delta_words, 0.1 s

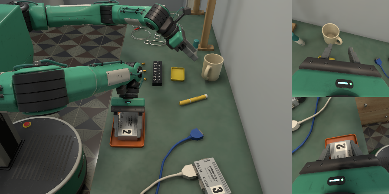R -55 672 539, -2 71 -71, -100 0 2, 65. L 193 550 845, 73 68 -9, -5 -8 -100, 54. Camera 696, 1 68 73, 100 -1 0

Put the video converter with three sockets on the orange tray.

R down 4 near 1 ccw 1 open 10 L right 0 tipaway 0
